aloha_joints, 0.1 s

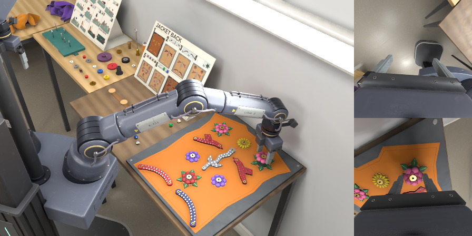R joints 60 49 -5 42 -5 71 -9, 326 -746 59, 0 1 -100, -80 -60 0, 54. L joints -22 -4 -24 110 -22 74 5, 340 299 259, 0 0 -100, 0 -100 0, 110. Torso joints 502. Base. Camera -644 -695 1086, 71 21 -68, 29 -96 0
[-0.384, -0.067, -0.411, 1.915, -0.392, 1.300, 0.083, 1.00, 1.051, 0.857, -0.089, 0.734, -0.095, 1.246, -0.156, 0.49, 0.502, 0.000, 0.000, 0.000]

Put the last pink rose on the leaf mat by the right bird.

[-0.384, -0.067, -0.411, 1.916, -0.393, 1.300, 0.083, 1.00, 1.053, 0.866, -0.089, 0.716, -0.095, 1.249, -0.158, 0.40, 0.502, 0.000, 0.000, 0.000]
